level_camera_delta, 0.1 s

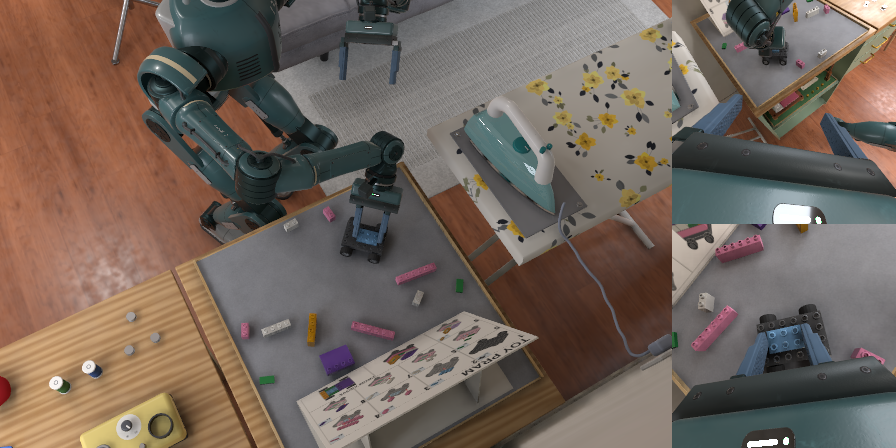R 90 1331 620, -16 76 -64, -97 2 26, 47. L 87 1175 945, -7 63 -77, -92 25 29, 110. Base. Camera 1391, 1 90 44, 100 -1 0

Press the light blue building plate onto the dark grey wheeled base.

R499513500503499500490 L501501499500500500500 B500500500
